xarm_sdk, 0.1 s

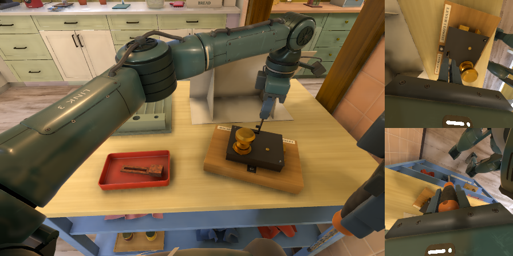R 255 -121 265, -1 -1 -100, -83 55 0, 33. L 561 -25 155, 0 1 -100, -100 -4 0, 5. Base. Head 19 42. Camera 108 28 468, 70 25 -67, 33 -94 0
right.set_servo_cartesian([255.1, -120.9, 264.6, 180.0, -0.5, -123.6])
right.set_gripper_position(254)
left.set_servo_cartesian([561.0, -24.7, 155.0, -179.8, 0.6, -87.7])
left.set_gripper_position(35)
base.move(0.0, 0.0, 0.0)
head.move(19.5, 42.0)

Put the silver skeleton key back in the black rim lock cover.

right.set_servo_cartesian([255.1, -120.9, 264.8, 180.0, -0.5, -123.6])
right.set_gripper_position(0)
left.set_servo_cartesian([562.2, -25.3, 151.9, -179.8, 0.6, -87.7])
left.set_gripper_position(0)
base.move(0.0, 0.1, 0.0)
head.move(19.4, 42.0)
